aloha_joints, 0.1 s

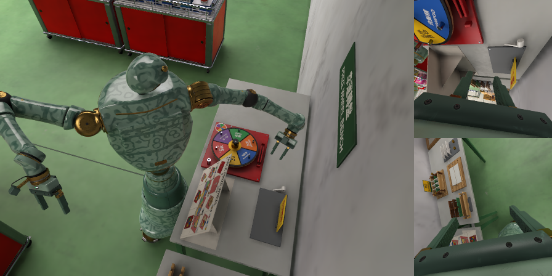R joints 49 122 -38 137 117 -63 -91, 321 -421 505, 54 2 -84, -57 -73 -38, 110. L joints -20 60 25 51 145 -109 -77, 243 612 196, 35 -61 -71, 86 51 -1, 44. Torso joints 499. Base. Camera 881 -64 1501, -54 22 -81, 35 94 2
[-0.341, 1.055, 0.429, 0.894, 2.530, -1.904, -1.351, 0.40, 0.859, 2.134, -0.663, 2.395, 2.049, -1.103, -1.597, 1.00, 0.499, 0.000, 0.000, 0.000]

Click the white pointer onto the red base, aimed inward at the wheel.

[-0.241, 1.024, 0.428, 0.850, 2.426, -1.647, -1.248, 0.40, 0.859, 2.135, -0.663, 2.396, 2.049, -1.103, -1.596, 1.00, 0.499, 0.000, 0.000, 0.000]
